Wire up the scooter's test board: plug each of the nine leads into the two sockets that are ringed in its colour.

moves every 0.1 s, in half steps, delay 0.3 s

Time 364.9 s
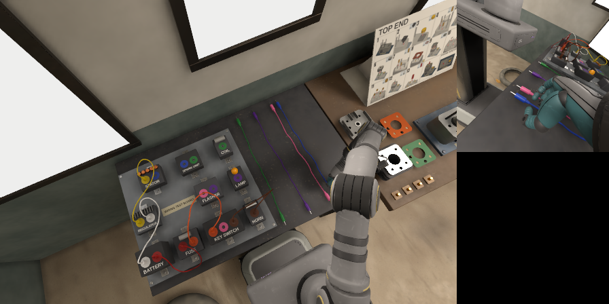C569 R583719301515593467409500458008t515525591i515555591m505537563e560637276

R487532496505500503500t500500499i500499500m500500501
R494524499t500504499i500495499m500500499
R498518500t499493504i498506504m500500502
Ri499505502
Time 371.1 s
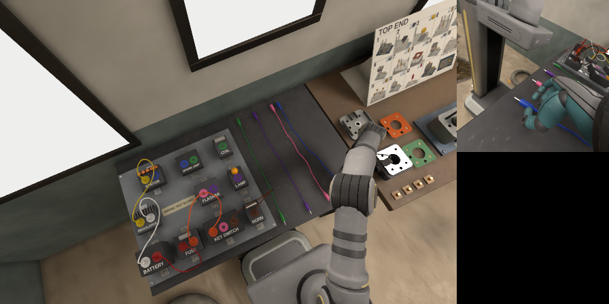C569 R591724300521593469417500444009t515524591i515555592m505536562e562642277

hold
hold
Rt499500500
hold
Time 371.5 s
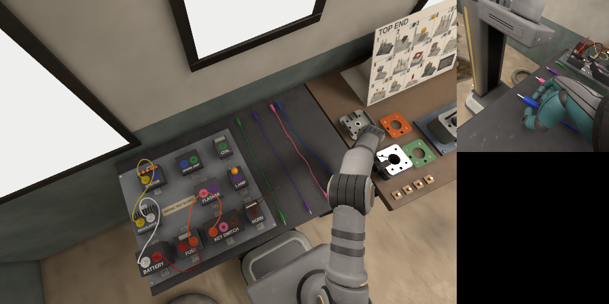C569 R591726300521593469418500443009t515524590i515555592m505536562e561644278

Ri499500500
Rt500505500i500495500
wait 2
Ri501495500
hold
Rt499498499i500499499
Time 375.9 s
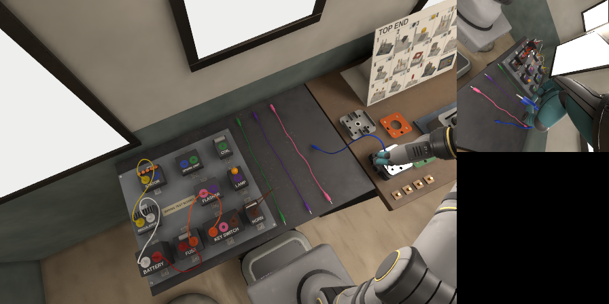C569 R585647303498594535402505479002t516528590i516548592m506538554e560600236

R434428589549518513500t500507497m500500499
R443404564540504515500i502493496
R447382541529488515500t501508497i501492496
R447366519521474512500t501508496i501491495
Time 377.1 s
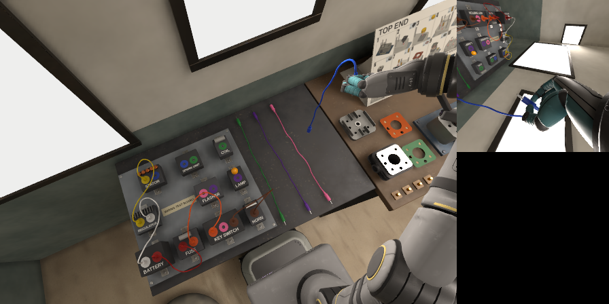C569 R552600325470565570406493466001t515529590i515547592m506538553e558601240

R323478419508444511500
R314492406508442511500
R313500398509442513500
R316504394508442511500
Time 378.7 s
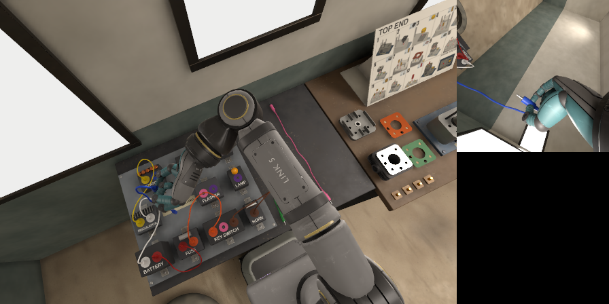C569 R458613272410543497502496400001t515529590i515547592m506538553e539602235

R499596569498520498500t501504499i501496498
R505600587495530497500
R506608595493536497500m500500501
R505618597493538495500
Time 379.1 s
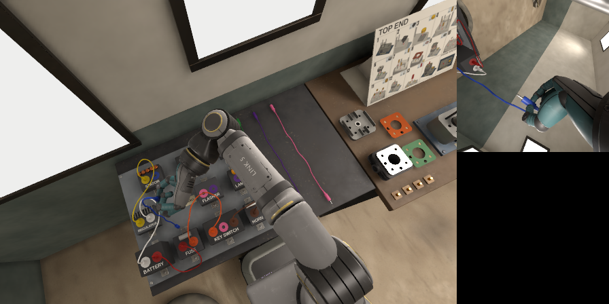C569 R452634273410541487514498401001t515529590i515547592m506538553e533606241

R502622593495538495500
R496630593495538495500t501505498
R488636594495538495500t501506497i501495497
R480640596495538495500t501507497i501494497m500500499
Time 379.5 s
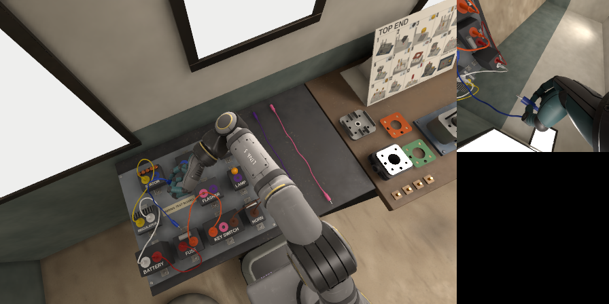C569 R453651288409542501496494400002t516528591i516548592m506538553e531610247

R472638595495540495500t501508496i501493496
R467630588495540495500i501492496
R463620583493540495500t501509496
R465600568495536497500
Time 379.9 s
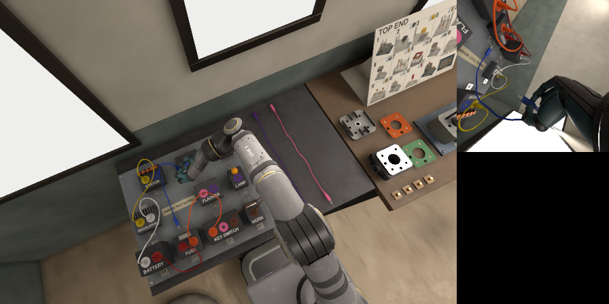C569 R451673304412545518476492403001t516528590i516548592m506538554e526620256

R468580553495530497500
R477554537498522498500
R484534524498516498500
R493516514t501507497i502493496
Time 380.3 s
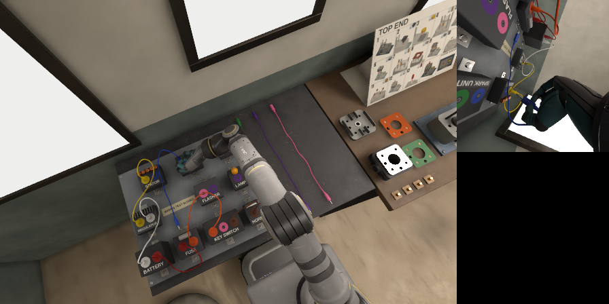C569 R445693318419548534456489411001t516529590i515547592m506538553e522633264

Rt500504498i501496498
R498500502
Rm500500501
hold
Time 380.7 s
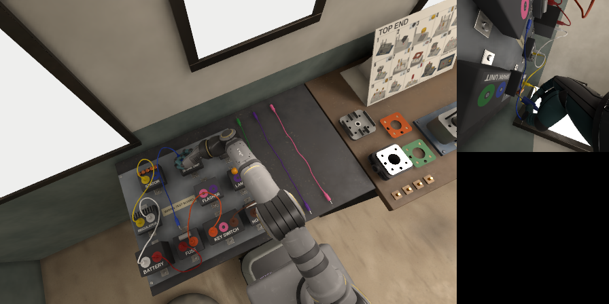C569 R442701323424550542447489416001t516529590i516547592m506538553e520639266

hold
hold
hold
hold
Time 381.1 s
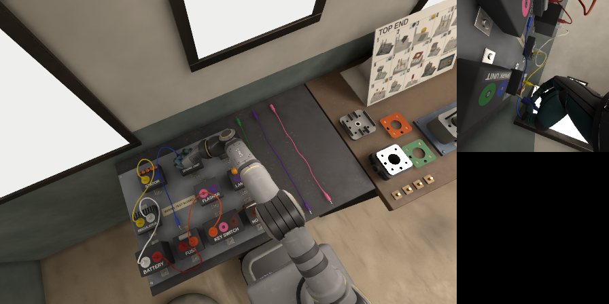C569 R442701323424550542446489417002t516528590i516548592m506538553e520639266

R504498499
hold
hold
R502498500
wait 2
R502502498507500505500
R505506495514500511500
R506514491526502519500
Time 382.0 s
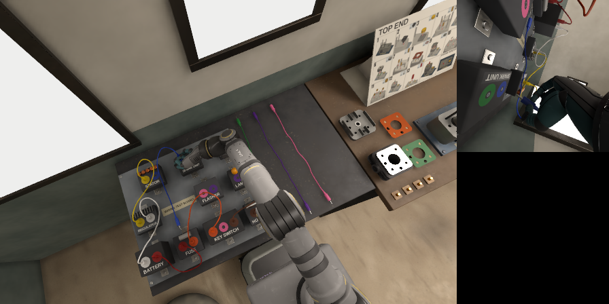C569 R442701323424550542446489417002t516528590i516548592m506538554e520639266

R508520488533502524500
R508526490531502520500
R507528493521502514500
R505528497512500508500
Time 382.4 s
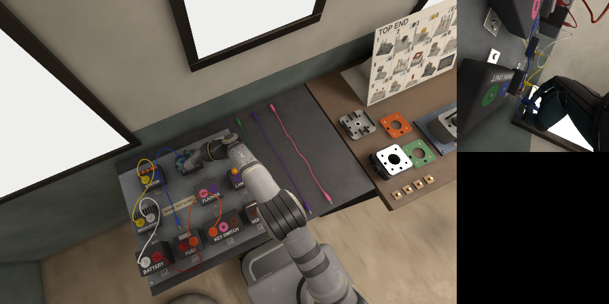C569 R443702322421540546446492416002t516528590i516548592m506538554e521638266

R502524498
R502518500
R500510500
hold
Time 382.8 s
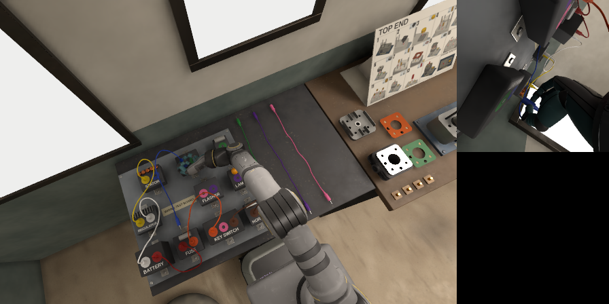C569 R443706321419528551446498416002t516528590i516548592m506538554e522639267

R502502500
hold
hold
hold
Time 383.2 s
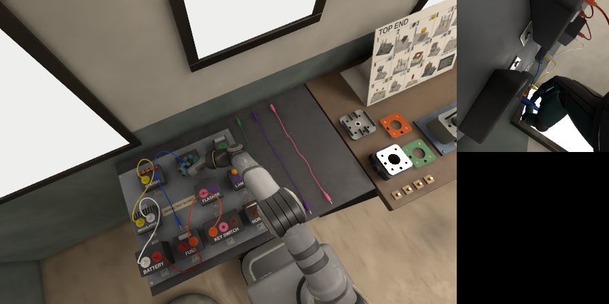C569 R443708321419528551447498416002t516528590i516548592m506538554e521641267

hold
R500500500
hold
hold
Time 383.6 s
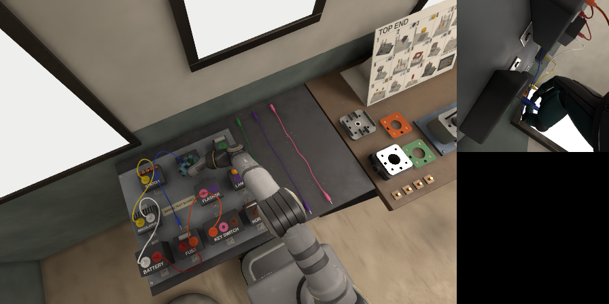C569 R443708321419528551447498416002t515528590i516548592m506538554e521641267

hold
R503502504t501505498i500495497m500500501
R505504507t502509496i502491495
R505508507t502513494i502488493
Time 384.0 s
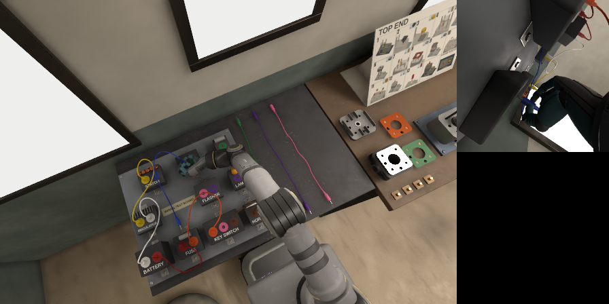C569 R443708321419528551447498416002t515528590i516548592m506538554e521641267

R505512505m500500499
R503516505t501515492i501485489
R503518504t502517490i502482487
R503520504t503519488i503481485m500500499
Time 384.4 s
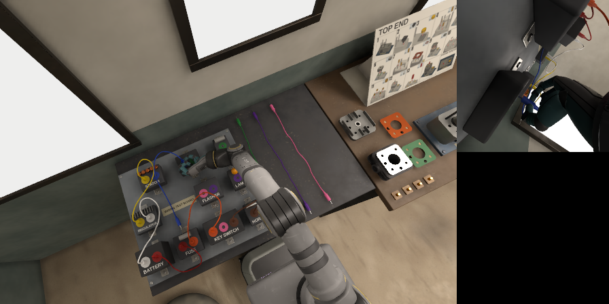C569 R444709321418528551447498415001t516529590i518548592m506538554e521642268

R505522503t504521486i505479483
R503524504t505523484i506478481
R503524504t505524483i506477480
hold
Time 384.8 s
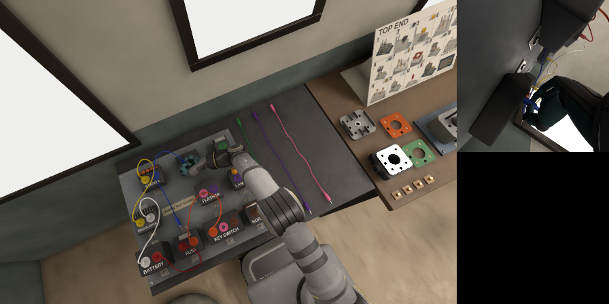C569 R444711322418527551447498415000t515530590i515548592m506538553e521643268

Rt504523482
R505520503
hold
hold
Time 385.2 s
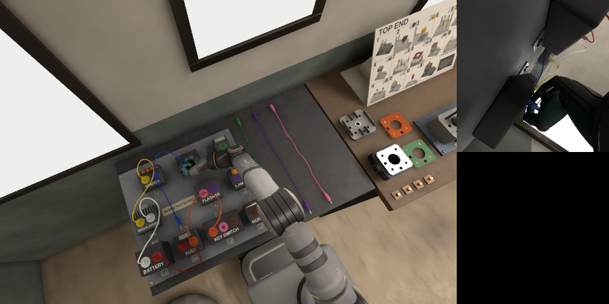C569 R444712322418527551447498415000t514530590i515548592m506538553e521645269

hold
R502506498t503513493i503486492
R499496494t501500500i500499500
R497494495t500499500i500501500
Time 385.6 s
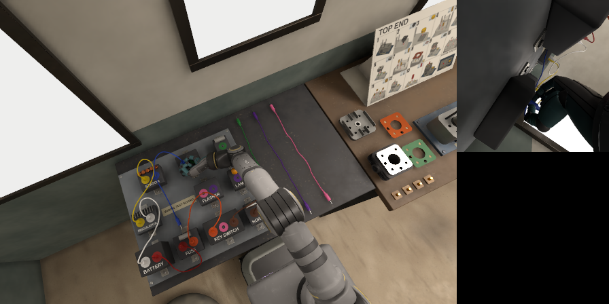C569 R444712322418527551447498415000t513531590i515548592m506538553e521645269

R497494496t501499500i500502500
R501492496t501499499i500502499
R505488493500500500500t500498499i499503500
R514478489495500495500t500495500i499506500m500499503
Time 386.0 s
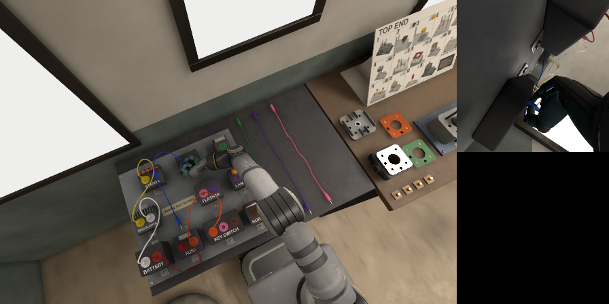C569 R444712321419528551446498416002t512528591i515549593m506538553e521644268

R522466486491500485500t501495500m500500505
R527450482482500471500i500503499m500500505
R529436482474500460500t501500500m500500505
R527428484467506458500m500500504
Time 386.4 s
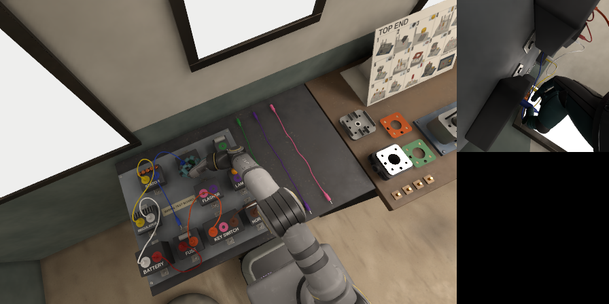C569 R445710320419530551446498416008t513525590i515554592m506537554e521641267

R522426487462514463500m500499504
R516432489461528479500
R509438486463540497500
R505446485466552515500
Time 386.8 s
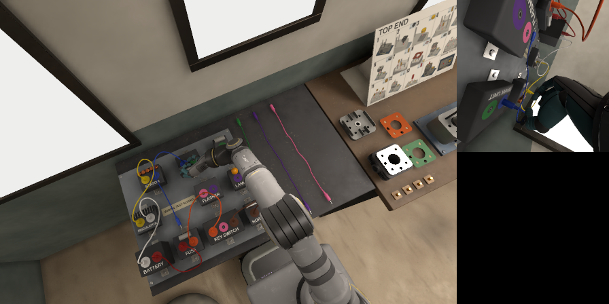C569 R449701317428552546445497417010t514523590i515555591m506537560e522630262

R504450481469560527500
R504456477472566534500
R504460471472568536500
R506466466472568536500
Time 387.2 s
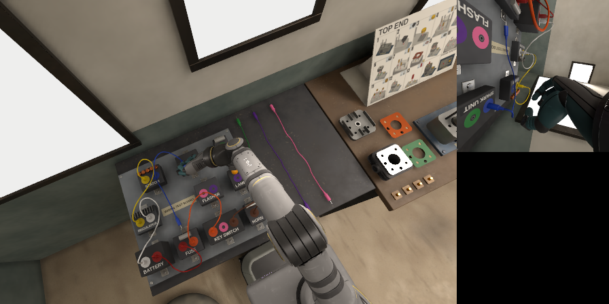C569 R451691315439563549428482433010t514523590i515555591m506536562e524620255

R507470464471568536500
R509476462471568536500
R510482459471570536500
R510486457472570534500
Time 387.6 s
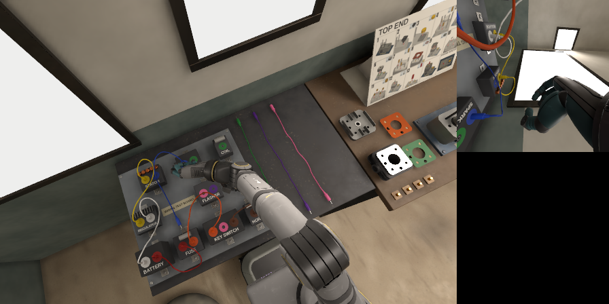C569 R451684310447560560415458468010t514523590i515555591m506536562e529611247

R510490457472570534500
R511494455472570536500
R511496455472570536500
R511498453471570536500
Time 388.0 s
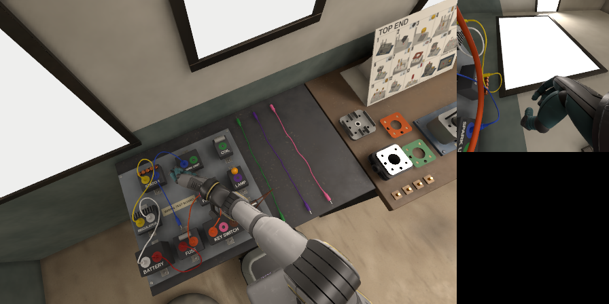C569 R452681304460561568421439508010t514523590i515555591m506536562e530607239

R511498453471570536500
R511500451471572536500
R511500451471572536500
R511504451470570534500
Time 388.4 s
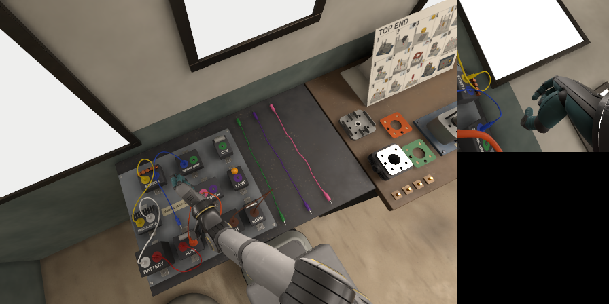C569 R454680296473565571445429544010t514523590i515555591m506536562e527605233

R513506451470570534500
R511510453470570534500
R511514455471570536500
R510522457471570536500
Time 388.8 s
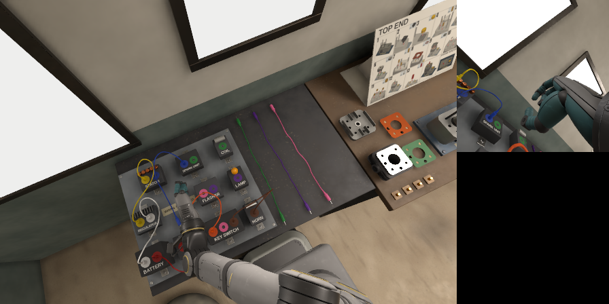C569 R456680288486572568482431570010t514523590i515555591m506536562e523607229

R510530459471570536500
R509540464471570536500
R508550466472570536500
R508562470472568534500
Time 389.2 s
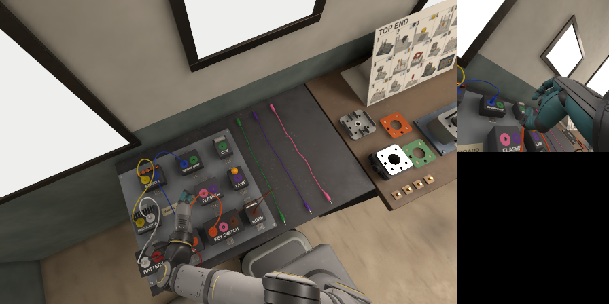C569 R458683280495581558524444579010t514523590i515555591m506536562e518610228

R507572474472568534500
R508580478471568536500
R507586484471568536500
R506586489474564534500
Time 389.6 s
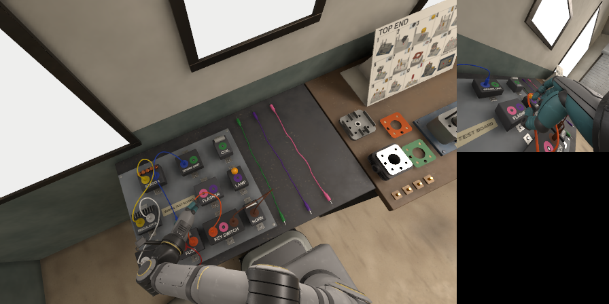C569 R459692274499589546563465569010t514523590i515555591m506536562e511616230

R505580493477556529500
R503562495482542524500
R504542497487530517500
hold
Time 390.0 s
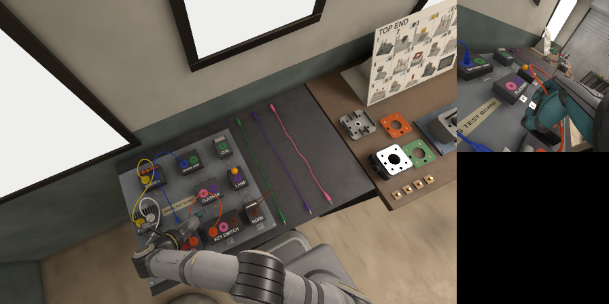C569 R460706271495594533589489544010t514523590i515555591m506536562e507623236

R502510500
hold
hold
hold
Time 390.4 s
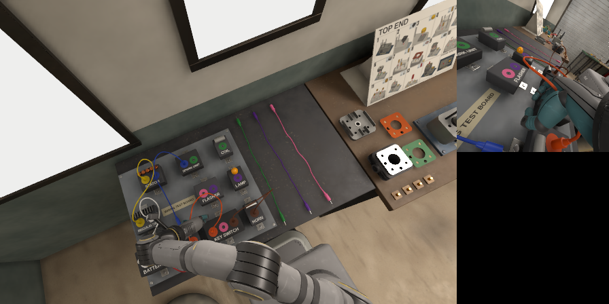C569 R460713270492596528596499529010t514523590i515555591m506536562e505627239

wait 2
R506492499501494504500e508482490
R512484498502486510500
R521468492503474518500
R528454486505460526500
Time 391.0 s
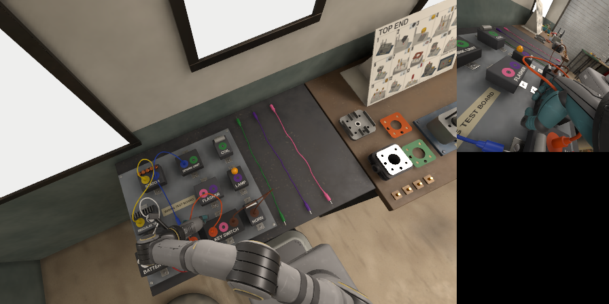C569 R460713270492596527596500529010t514523590i515555591m506536562e505628240

R533444483506446531500
R535440481509436533500
R535444481510430531500
R531450482514426528500
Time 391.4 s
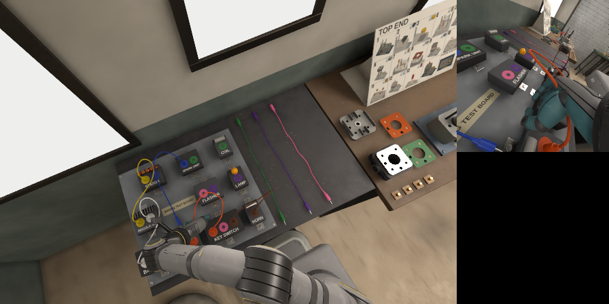C569 R461709269481594527591507541010t514523590i515555591m506536562e511619237

R526458485517424523500
R520466486518422521500
R514476489520422517500
R508482490521422512500
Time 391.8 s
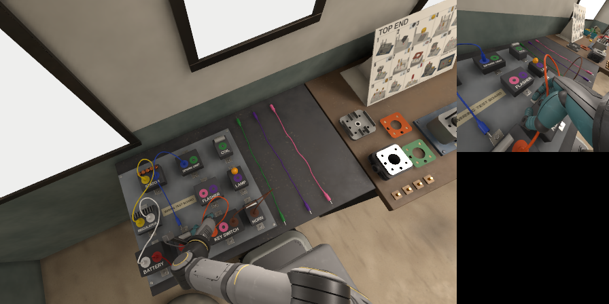C569 R465700266455587521568518572010t514523590i515555591m506536562e529604229

R503488493522422508500
R497492495524422506500
R493498497523422504500
R489500498523422502500t501501500
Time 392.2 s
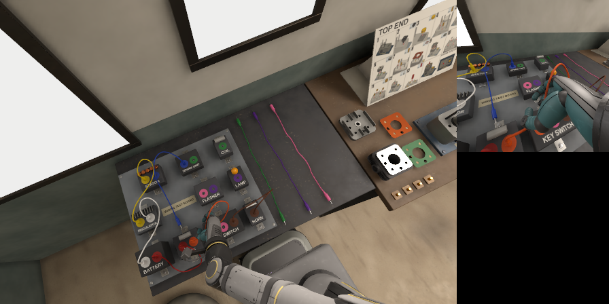C569 R467695264440580507529513595010t514523590i515555591m506536562e542598222

R486500501524422499500
R480500502524422497500
R474500505524420495500
R471502506524420495500
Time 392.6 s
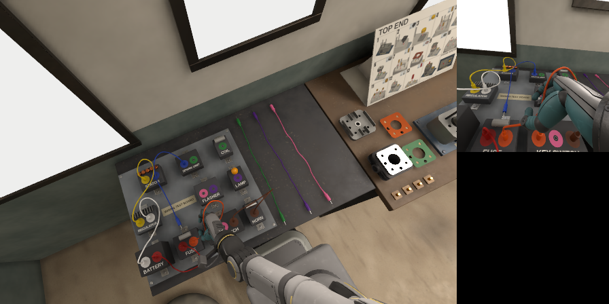C569 R466694263438578491487500599009t514524590i515555591m506536562e545597221

R469506508523418493500
R467508511523418493500
R464512513523418491500
R462516516522418489500
